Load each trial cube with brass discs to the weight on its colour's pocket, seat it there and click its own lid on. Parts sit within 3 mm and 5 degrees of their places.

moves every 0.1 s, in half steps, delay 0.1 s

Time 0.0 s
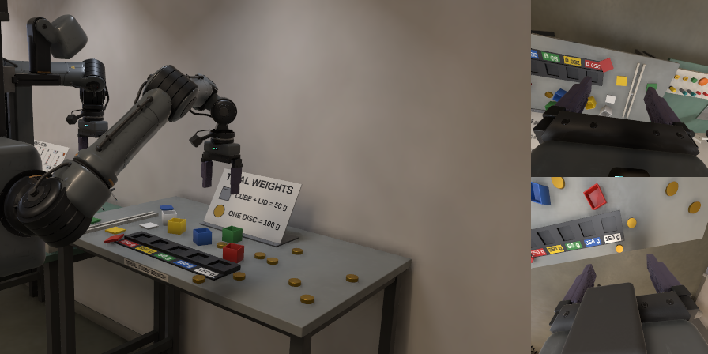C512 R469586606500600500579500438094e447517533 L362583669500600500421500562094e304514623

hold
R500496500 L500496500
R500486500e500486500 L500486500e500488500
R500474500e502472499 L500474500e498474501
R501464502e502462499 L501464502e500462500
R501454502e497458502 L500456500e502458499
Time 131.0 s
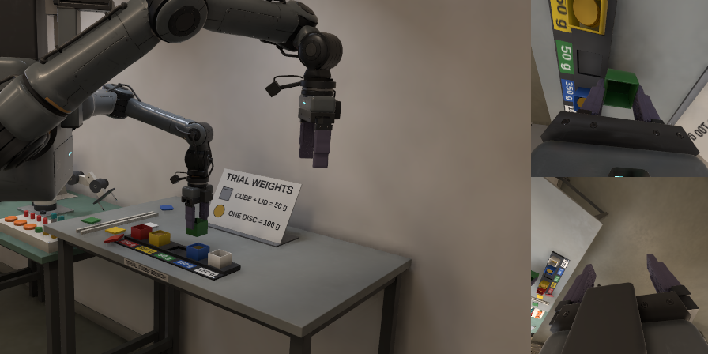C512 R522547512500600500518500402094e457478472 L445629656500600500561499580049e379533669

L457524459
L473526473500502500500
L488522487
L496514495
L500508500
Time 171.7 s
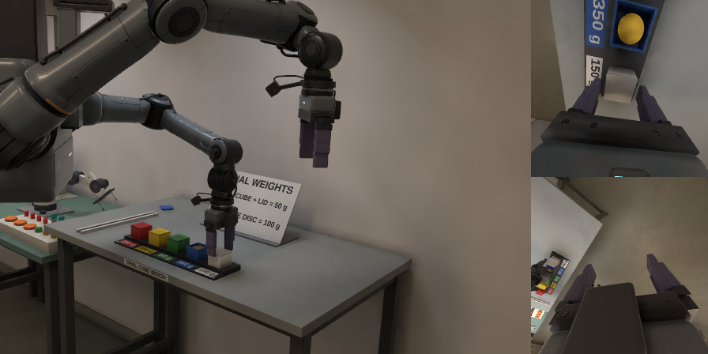C512 R522547512500600500518500402094e457478472 L469636619500600500561501579064e414539656

L500478500
hold
hold
hold
B499501499
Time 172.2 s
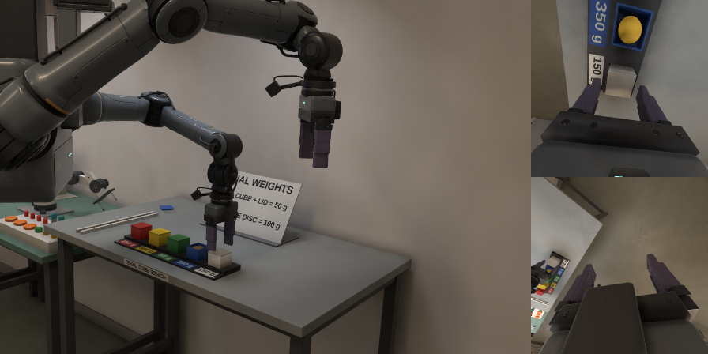C512 R522547512500600500518500402094e457478472 L469632619500600500561500579064e413537657

B495506494
B486515485
B477525475
B469534466
B464540460
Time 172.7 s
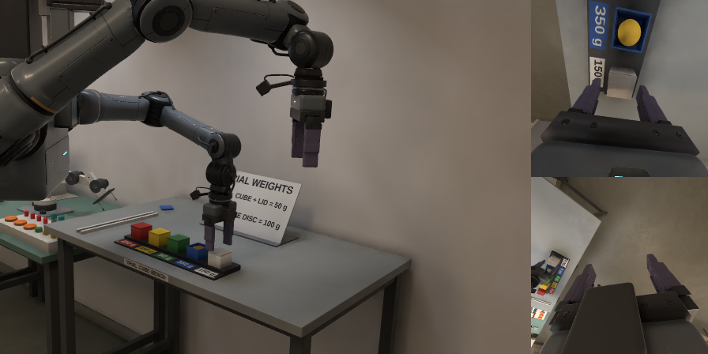C512 R515547510500600500514500401094e448478473 L467632619500600500565501576064e412537660

B461543457
B461543457
B464540460
B469535466
B476527474
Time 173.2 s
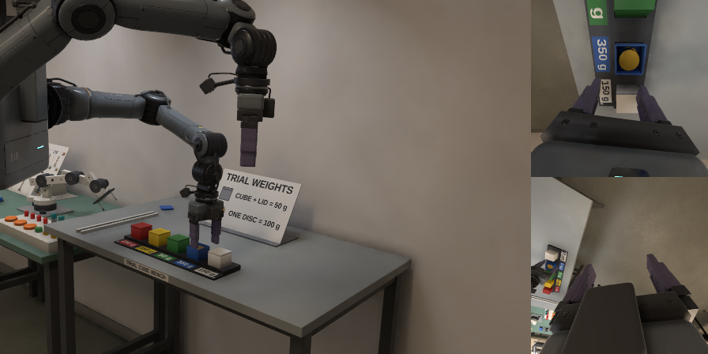C512 R487547507500600500498500400094e416478481 L457632623499600500576501565064e410537671

B486516484
B495505493
hold
L503500498
hold
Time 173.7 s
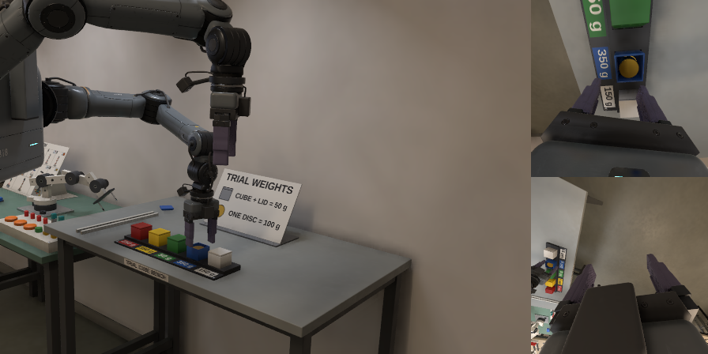C512 R478547507500600500493500400094e405478485 L454632624500600500579500561064e410537675

hold
hold
L500500503
L493496518
L486494535501502502500
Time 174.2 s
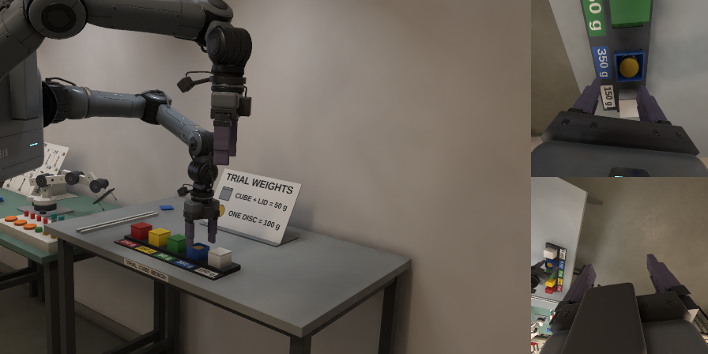C512 R478547507500600500493500400094e405478485 L454632624499600500579501561064e409537675

L480496560504504502500
L472500580505504504500
L466500595505506504500
L463500602505506504500
L462500603505506504500
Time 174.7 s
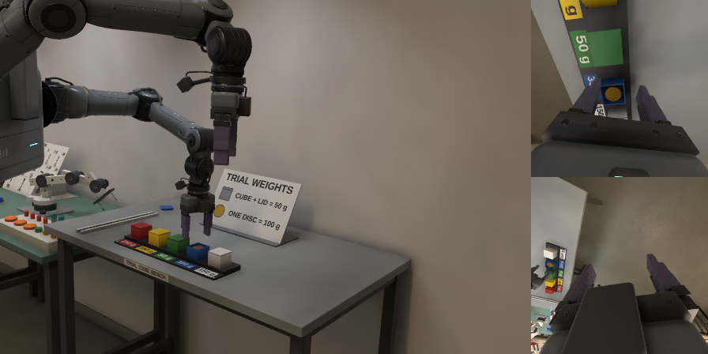C512 R478547507500600500493500400094e405478485 L448631642497600503582500558064e399536684

L462500603506506505500
L463500605506506505500
L465500603507506502500
L463500605507506502500
L462500603505506504500
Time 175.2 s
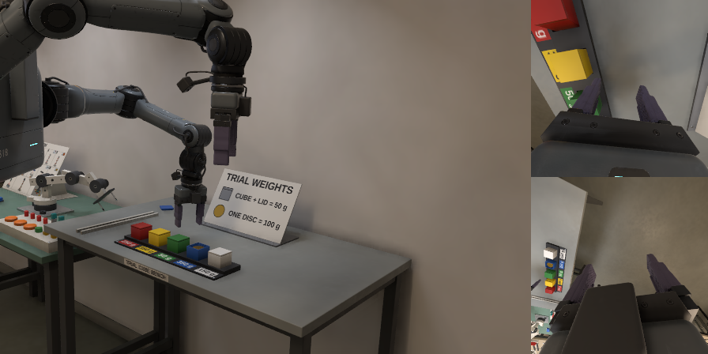C512 R478547507500600500493500400094e405478485 L438631671494599509585500553064e382535694

L463500602505506504500
L465500603508506504500
L465500603508506504500
L465498603507506502500
L463498605507506502500
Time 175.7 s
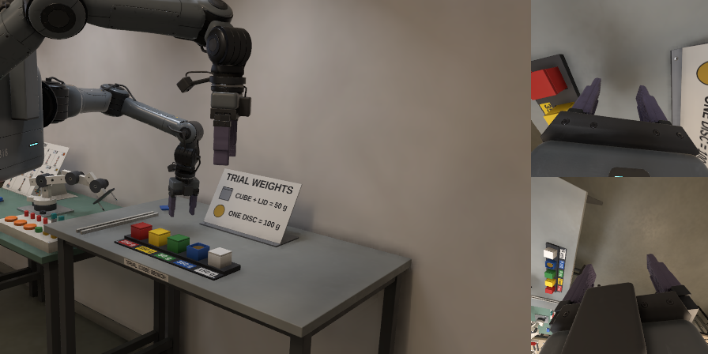C512 R478547507500600500493500400094e405478485 L428631700491599515588501548064e368535699

L462500603507506502500
L463500602507506502500
L465498603507506502500
L465500603507506502500
L465500603507504502500
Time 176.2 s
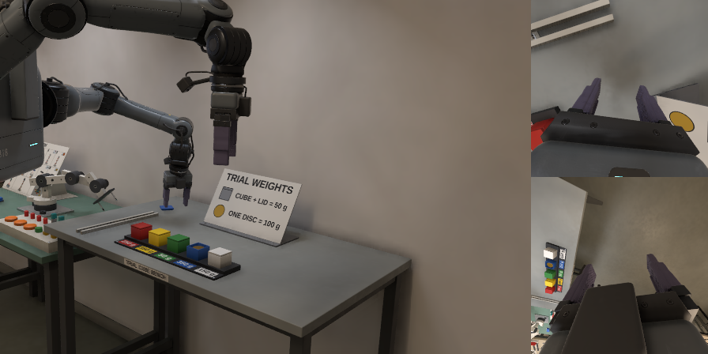C512 R478547507500600500493500400094e405478485 L418631729490597521591500542064e360534700

L465500603507504502500
L465500603507506502500
L463500602508506501500
L465502601508506501500
L468508591507506502500
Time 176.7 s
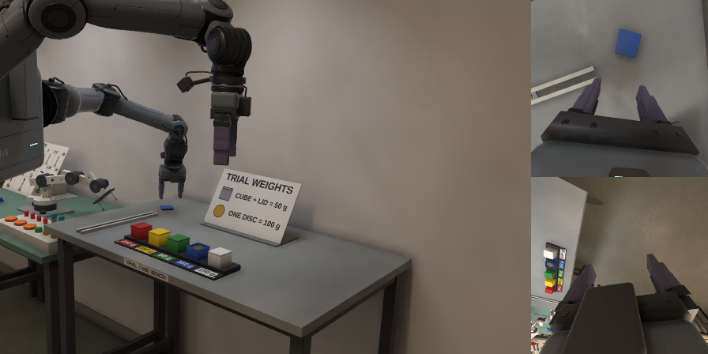C512 R478547507500600500493500400094e405478485 L408631758489596527593500538064e361535700

L474510579507506502500e544512492
L484514559506504501500e540516487
L491516542e536518485
L493516520503502500500
L500512507
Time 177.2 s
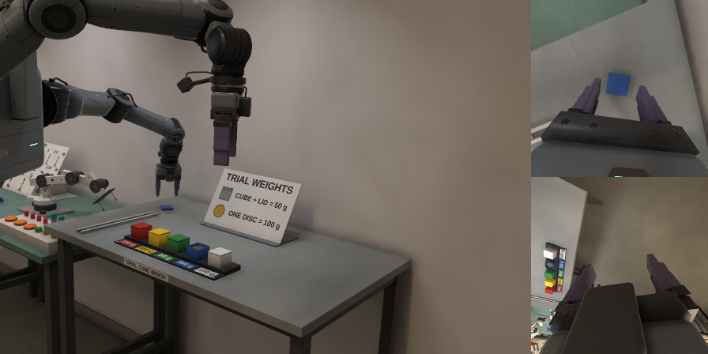C512 R478547507500600500493500400094e405478485 L402634777488594531594500534064e372540697

L501508502
L500504500
hold
hold
hold
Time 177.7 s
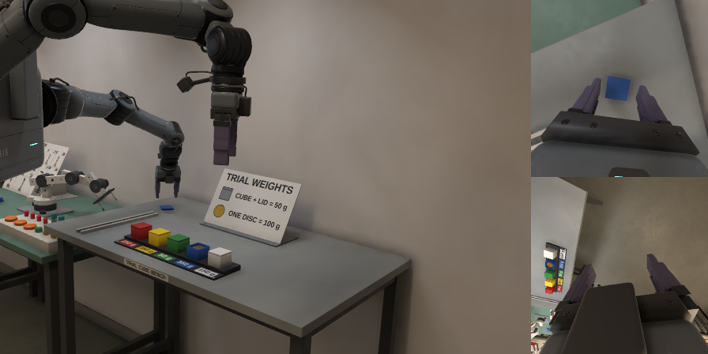C512 R478547507500600500493500400094e405478485 L401636778489594532594500533064e373541697

hold
L500520500
L500538500
L500544497
L502540499
L500528500
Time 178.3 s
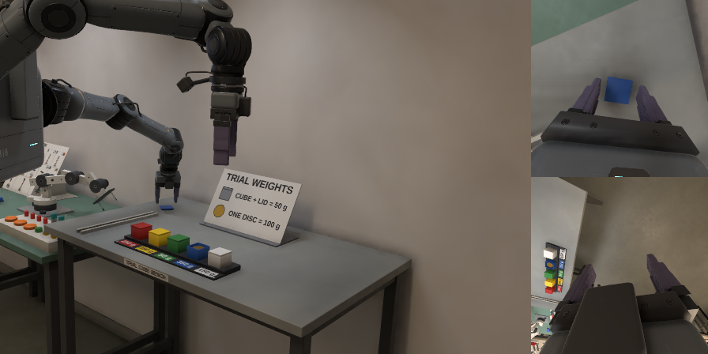C512 R478547507500600500493500400094e405478485 L401642778489594532594500533064e376545695

L500514500
L501506502
hold
hold
L500500500500500500460
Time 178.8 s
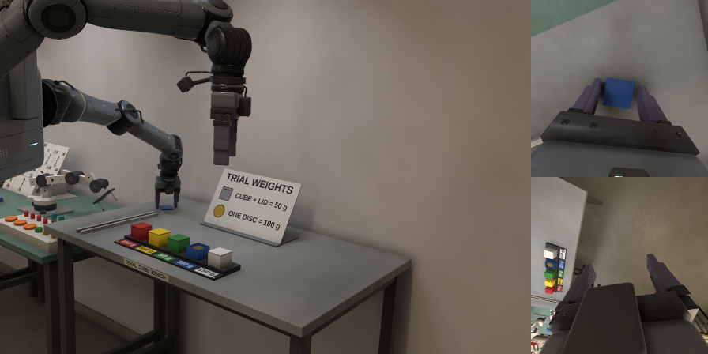C512 R478547507500600500493500400094e405478485 L401647778489594532594500533064e378549694

L500500500500500500460
L500500500500500500460
L500500500500500500460
L500498500500500500460
L500500500500500500490
L500500500500500500490
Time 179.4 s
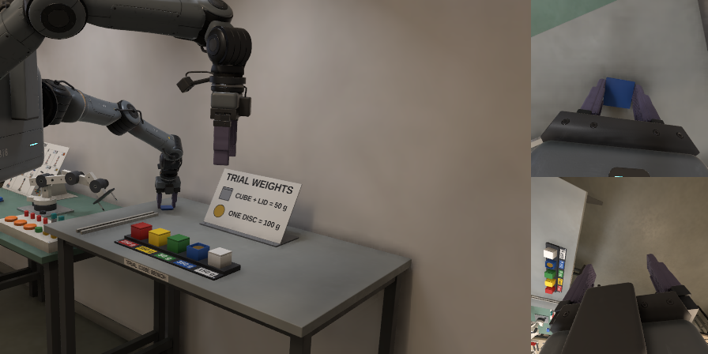C512 R478547507500600500493500400094e405478485 L401646778489594532594500533049e378549694

L500500500500500500490
hold
hold
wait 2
L502478499
L502456496
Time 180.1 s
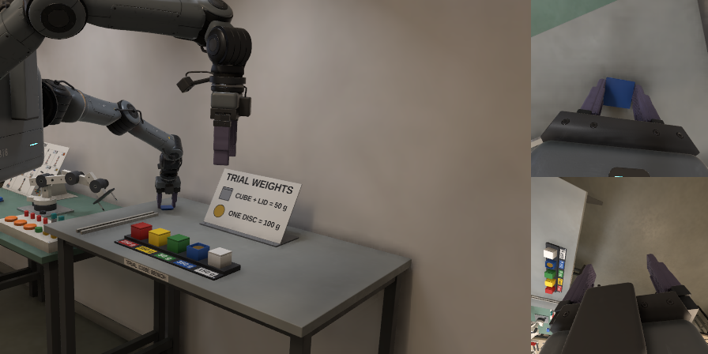C512 R478547507500600500493500400094e405478485 L401646778489594532594500533049e378549694

L505436484500496500500
L511432462498492501500
L522442432498490501500
L529456411498488501500
L533472401500488500500
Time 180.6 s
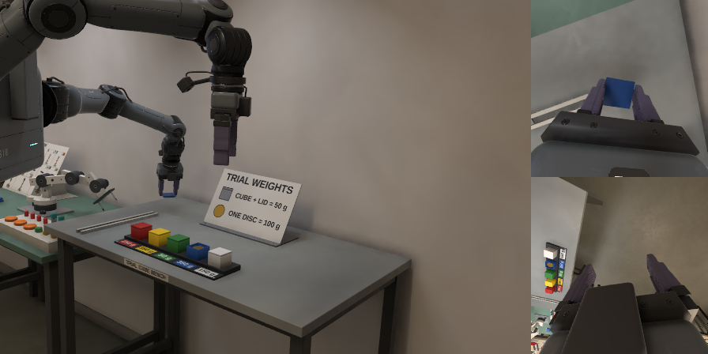C512 R478547507500600500493500400094e405478485 L405630767487594532592500539049e366536699

L537486398500488500500
L537496395498488501500
L537500395498488501500
L533502403498490501500
L528502417498490501500
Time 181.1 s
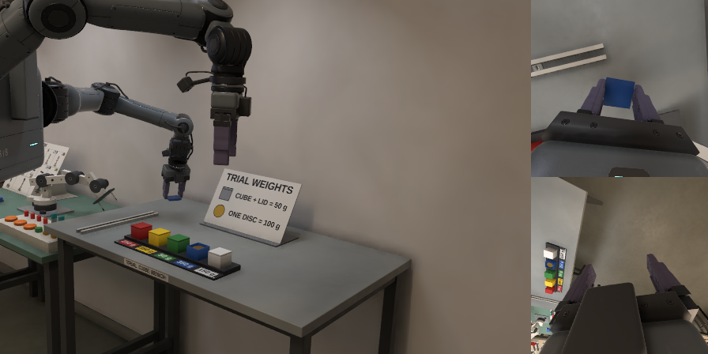C512 R478547507500600500493500400094e405478485 L415627739484594531588500548049e361534700

L521502435498492501500
L518502447500494500500
L522502439500494500500
Re501500502 L527502423498492501500e536490491
Re501500502 L532502409498490501500e549478489
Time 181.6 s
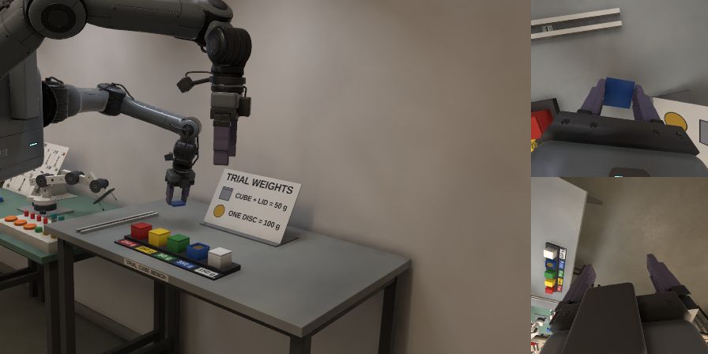C512 R478547507500600500493500400094e405478485 L421627721481594529584500554049e367534699

L536496401499488498500e559474482
Re501494494 L534498398500488500500e563476478
L533502396498488501500e567480473
L537502395498488501500e569482469
L538500397500488500500
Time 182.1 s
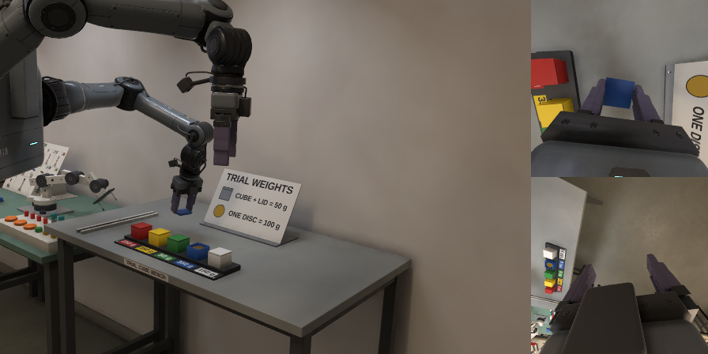C512 R478547507500600500493500400094e405478485 L430627693479594527578500563049e383529694

L537498398500488500500
L536500394498490501500e569488456
L537502395498490501500e574482445
L537502395499488498500e570480440
L535502397499488498500e567478433
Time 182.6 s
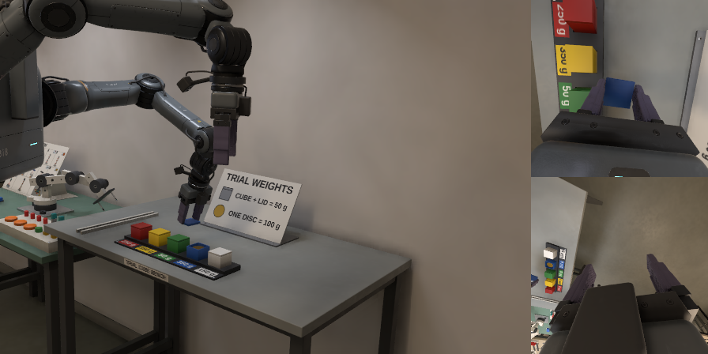C512 R478547507500600500493500400094e405478485 L440627664476594525570500571049e403525681

L535502399498488501500
L534504408498490501500
L530508416500492500500
L522512436500494500500
L516516454499494498500
